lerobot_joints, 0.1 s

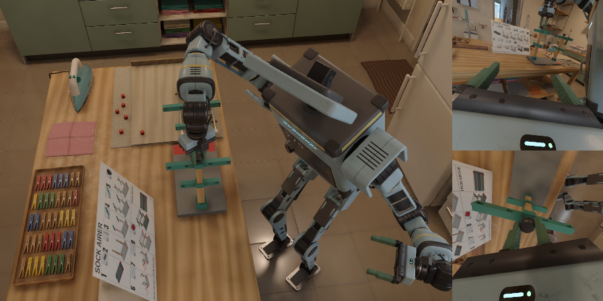R joints 163 26 -126 98 -49 77 145, 479 -144 302, -1 0 -100, -100 2 1, 29. L joints -6 17 69 119 -46 100 -64, 214 422 186, 56 -83 -1, -83 -56 0, 110. Torso joints 417. Base. Camera 967 618 1384, -41 -51 -76, -79 61 2
{"right_j1.pos": 163.0, "right_j2.pos": 26.0, "right_j3.pos": -125.6, "right_j4.pos": 98.2, "right_j5.pos": -48.8, "right_j6.pos": 77.2, "right_j7.pos": 145.0, "right_grip.pos": 26, "left_j1.pos": -5.5, "left_j2.pos": 17.3, "left_j3.pos": 68.9, "left_j4.pos": 118.7, "left_j5.pos": -45.7, "left_j6.pos": 100.3, "left_j7.pos": -63.8, "left_grip.pos": 100, "t1.pos": 417.3, "forward.pos": 0.0, "left.pos": 0.0, "turn_left.pos": 0.0}

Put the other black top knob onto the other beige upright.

{"right_j1.pos": 163.2, "right_j2.pos": 26.0, "right_j3.pos": -125.7, "right_j4.pos": 98.7, "right_j5.pos": -49.2, "right_j6.pos": 76.8, "right_j7.pos": 145.4, "right_grip.pos": 0, "left_j1.pos": -5.5, "left_j2.pos": 17.3, "left_j3.pos": 68.9, "left_j4.pos": 118.7, "left_j5.pos": -45.7, "left_j6.pos": 100.3, "left_j7.pos": -63.8, "left_grip.pos": 100, "t1.pos": 417.3, "forward.pos": -0.1, "left.pos": -0.2, "turn_left.pos": 0.0}
